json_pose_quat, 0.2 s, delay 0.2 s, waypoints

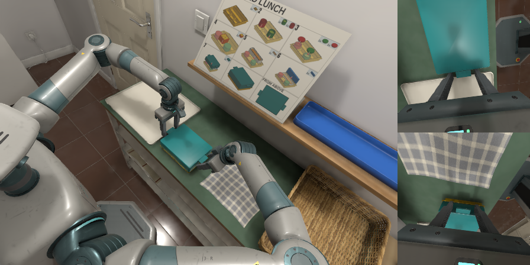R 550 -180 60, 0 47 -88, -100 -1 0, 66. L 549 52 61, 0 0 -100, -100 0 0, 66. Base. Camera 171 -380 825, 49 34 -80, 68 -72 11
{"right": {"position": [0.550, -0.180, 0.060], "rotation": [0.170, -0.688, 0.685, 0.171], "gripper": 0.066}, "left": {"position": [0.549, 0.052, 0.061], "rotation": [0.001, 0.707, -0.708, -0.001], "gripper": 0.066}, "base": [0.000, 0.000, 0.000]}

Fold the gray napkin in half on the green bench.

{"right": {"position": [0.551, -0.180, 0.067], "rotation": [0.170, -0.687, 0.685, 0.171]}, "left": {"position": [0.549, 0.052, 0.069], "rotation": [0.002, 0.702, -0.712, -0.001]}}
